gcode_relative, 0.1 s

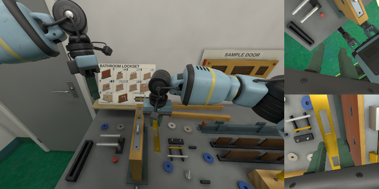R 449 -46 1059, 0 1 -100, 0 100 1, 23. L 419 173 1234, -22 -11 -97, -76 -61 24, 28. Base. Head 2 35. Camera 141 3 1428, 82 3 -57, 3 -100 0

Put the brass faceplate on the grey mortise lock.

T1 G91 G1 X1.7 Y6.7 Z5.7 A0.0 B0.0 C0.0 S0.5
T2 G91 G1 X0.2 Y3.8 Z3.6 A1.3 B1.6 C6.7 S28.5
